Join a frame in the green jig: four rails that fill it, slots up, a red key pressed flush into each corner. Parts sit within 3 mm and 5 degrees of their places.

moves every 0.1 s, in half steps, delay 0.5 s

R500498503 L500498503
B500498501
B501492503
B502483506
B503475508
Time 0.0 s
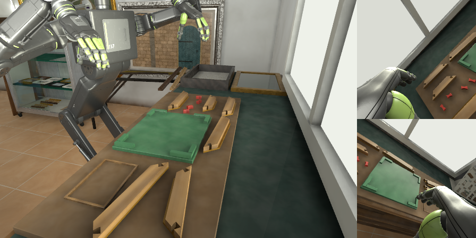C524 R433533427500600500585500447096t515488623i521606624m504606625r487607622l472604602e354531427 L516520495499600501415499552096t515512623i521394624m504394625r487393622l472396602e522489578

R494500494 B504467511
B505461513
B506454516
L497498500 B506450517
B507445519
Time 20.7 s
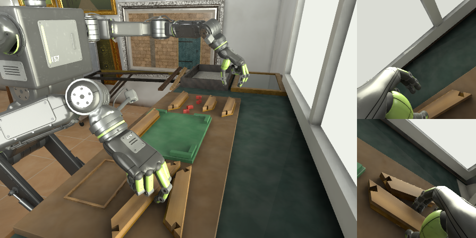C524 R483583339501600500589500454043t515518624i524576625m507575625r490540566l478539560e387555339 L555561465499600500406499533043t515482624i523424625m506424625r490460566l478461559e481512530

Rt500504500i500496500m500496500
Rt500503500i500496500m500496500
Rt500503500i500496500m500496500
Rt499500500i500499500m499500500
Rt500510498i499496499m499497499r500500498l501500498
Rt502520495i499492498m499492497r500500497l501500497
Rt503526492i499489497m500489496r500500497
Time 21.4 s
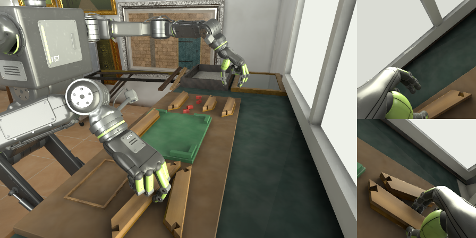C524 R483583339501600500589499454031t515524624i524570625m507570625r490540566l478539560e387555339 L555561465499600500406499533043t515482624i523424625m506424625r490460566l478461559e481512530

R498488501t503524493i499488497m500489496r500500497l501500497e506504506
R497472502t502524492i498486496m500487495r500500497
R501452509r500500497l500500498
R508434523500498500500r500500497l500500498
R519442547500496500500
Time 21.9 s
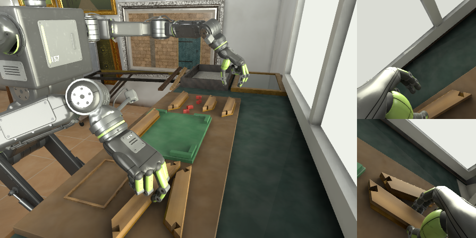C524 R483583339501600500589499454027t515526624i524568625m506568625r490540563l479539557e387555339 L555561465499600500406499533043t515482624i523424625m506424625r490460566l478461559e481512530

R529464574500494500500r500501497l500501498
R536484589500494500500e559496521
R540494594500494500500e560496525
R539496592500494500500r499501499l500501499e562502536 L498496501
R539498592500494500500e559496535
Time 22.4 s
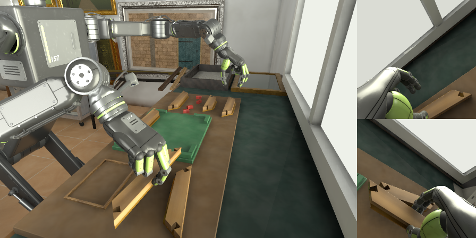C524 R485572344501600500589499455026t515527624i523568625m507568625r490540559l479539554e393552339 L555561464499600500406499533043t515482624i523424625m506424625r490460566l478461559e481512530

R539498592500494500500e560486533
R539496592500494500500r500501499l500501499e557486537
R539496592499492498500e557482537
R537498590501492497500e556478538
R536500589502494499500e554474539
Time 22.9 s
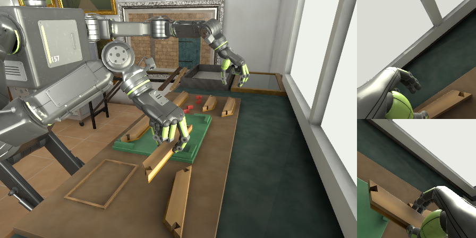C524 R496570368500600500592500460026t515527624i523568625m507568625r490542557l478541552e409551347 L556561465499600500406499533043t515482624i523424625m506424625r490460566l478461559e481512530

R535502587502494499500e553474544
R530508571e543476536
R519516547500496500500e525486524
R510516522e512496514
hold
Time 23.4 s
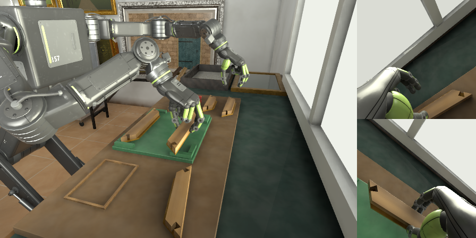C524 R507570393501600500594499466026t515527624i523568625m507568625r490542556l478542551e425546357 L556561465499600500406499533043t515482624i523424625m506424625r490460566l478461559e481512530

R497498499
hold
hold
hold
hold
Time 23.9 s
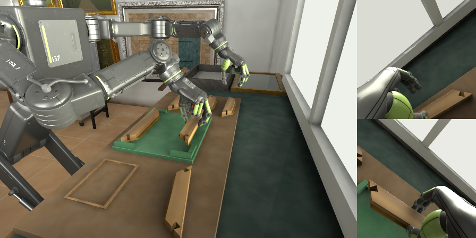C524 R512574405501600500595499469026t515527624i523568625m507568625r490542556l478542551e431543363 L556561465499600500406499533043t515482624i523424625m506424625r490460566l478461559e481512530

R498498497
hold
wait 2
R496502501501500497500
R494506502
R496512501502502499500
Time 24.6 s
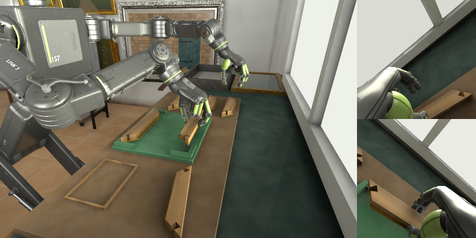C524 R512574404501600500595499469026t515527624i523568625m507568625r490542556l478542551e431543363 L556561465499600500406499533043t515482624i523424625m506424625r490460566l478461559e481512530

R497514499
R497514499
R497512499
R497514499
R497514499
R496508498
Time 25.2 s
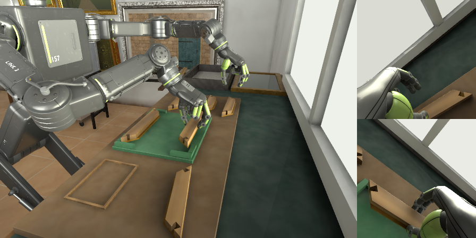C524 R512577405502600501595498468026t515527624i523568625m507568625r490542556l478542551e430544363 L556561465499600500406499533043t515482624i523425625m506424625r490460566l478461559e481512530

hold
hold
hold
hold
Rt501513497i499493498m499494498
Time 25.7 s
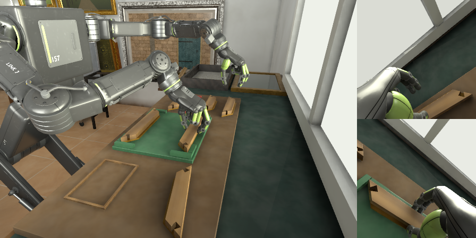C524 R512580405502600501595498468026t515527624i523568625m507568625r490542556l478542551e429546363 L556561465499600500406499533043t515482624i523425625m506424625r490460566l478461559e481512530

R499496498t499500500i500499500m500499500
Rt500498500i500502500m500502500
R497492499t500496500i500504500m500504500
R497478499t500493500i500508500m500508500r500499502l500499501
R496462493i500506500m500506500r500497503l501498505
R490454463500496500500i500503500m500503500r500499506l500499503
R486454431500494500500t500499500r500499504l501498503
R482470407500494500500r500500503l501498503e461488444
R480486396500492500500r500500502e451494444
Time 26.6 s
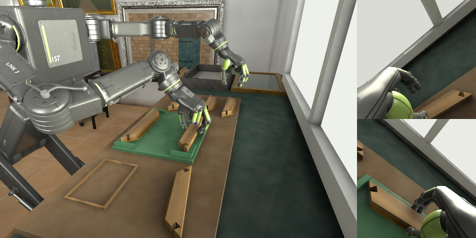C524 R512579405502600501595499468037t515521624i523573625m506573625r490542556l478542551e429545363 L556561465499600500406499533043t515482624i523424625m506424625r490460566l478461559e481512530

R479498392501492502500r500500502e449494447
R480496393500494500500r500500502l500500502
R479498394500494500500r500500502
R479498394500494500500r500500502
R480498393500494500500l500501501
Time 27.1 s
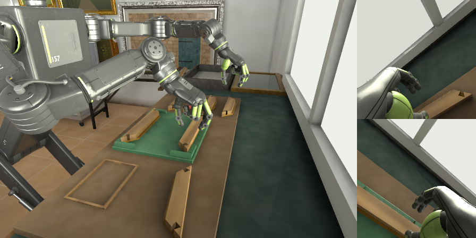C524 R508570386501600500596499473043t515518624i523576625m506576625r490540563l479538557e422541351 L556561465499600500406499533043t515482624i523425625m506424625r490460566l478461559e481512530

R480498393500492500500
R480504396500492500500
R481512405500494500500
R488522434497496499500
R493528464
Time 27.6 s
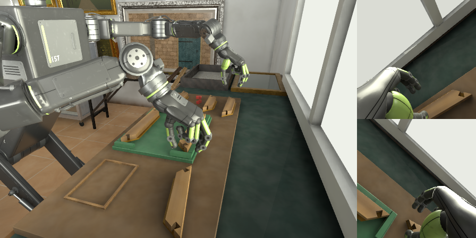C524 R503570357501600500598500479043t515518624i523576625m506576625r490540566l479539559e408537338 L556561465499600500406499533043t515482624i523424625m506424625r490460566l478461559e481512530

R496520486500498500500
hold
hold
hold
hold
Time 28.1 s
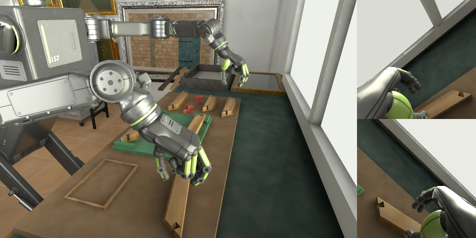C524 R500575336500600500599500484043t515518624i523576625m506576625r490540566l478539560e400536334 L555561464499600500406499533043t515482624i523424625m506424625r490460566l478461559e481512530

hold
R498498504
R499498506
hold
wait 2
R498508501
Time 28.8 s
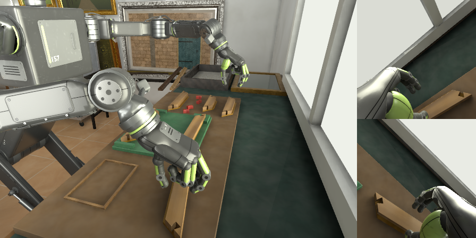C524 R500576335500600500599500485043t515518624i523576625m506576625r490540566l478539560e400536334 L555561464499600500406499533043t515482624i523424625m506424625r490460566l478461559e481512530

R499518503498502501500
R499526503
R498526501
R498522501e500516507
R498514501
R498506501
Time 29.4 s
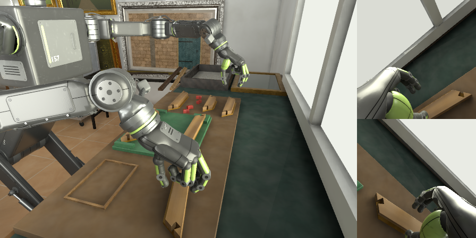C524 R500578336500600500599500485043t515518624i523576625m506576625r490540566l478539560e400537334 L555561465499600500406499533043t515482624i523424625m506424625r490460566l478461559e481512530

hold
hold
hold
Rt500505500i500495500m500495500
hold
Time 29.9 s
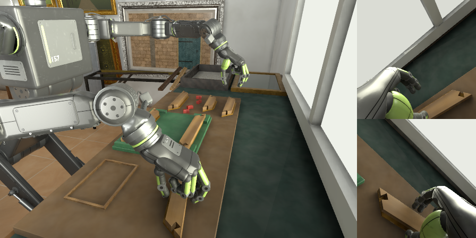C524 R500584336499600500599500484043t515518624i523576625m506576625r490540566l478539560e400539335 L555561464499600500406499533043t515482624i523424625m506424625r490460566l478461559e481512530

Rt500505500i500495500m500495500
Rt500504500i500495500m500495500
Rt500504500i500495500m500495500
Rt500504500i500495500m500495500
Rt501505499i500498499m500498499
Rt501515496i499494498m500495498r500501498l500500498
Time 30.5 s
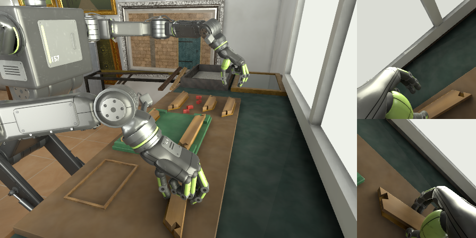C524 R500584336499600499599500484034t515522624i523571625m506571625r490540566l478539560e400539335 L556561465499600500406499533043t515482624i523424625m506424625r490460566l478461559e481512530

Rt502524493i499490497m499491496r500500497l501500497
Rt502525492i499488497m499489496r500500497
R497486502t502525492i499486496m499487495r500500497l501501497
R497466502r500500497
R498450504500506500500r500500497l500500498
R495444508500516500500r500500497l500500498
